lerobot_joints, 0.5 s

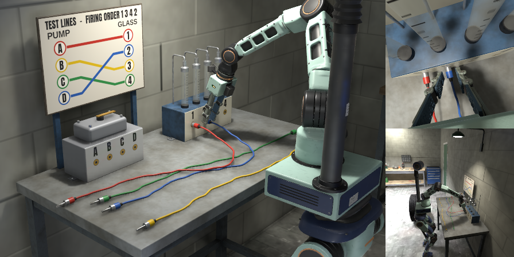R joints 61 48 54 99 -52 36 15, 601 -201 940, 37 0 -93, 1 -100 0, 34. Torso joints 371. Base. Camera -641 1307 1627, 62 -70 -35, -75 -66 0
{"j1.pos": 61.1, "j2.pos": 48.4, "j3.pos": 54.1, "j4.pos": 99.2, "j5.pos": -52.4, "j6.pos": 36.3, "j7.pos": 14.8, "grip.pos": 25, "t1.pos": 371.3, "forward.pos": 0.0, "left.pos": 0.0, "turn_left.pos": 0.0}

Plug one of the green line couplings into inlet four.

{"j1.pos": 67.2, "j2.pos": 37.7, "j3.pos": 53.8, "j4.pos": 107.2, "j5.pos": -49.2, "j6.pos": 34.7, "j7.pos": 27.8, "grip.pos": 25, "t1.pos": 370.4, "forward.pos": 0.2, "left.pos": 0.0, "turn_left.pos": 0.0}
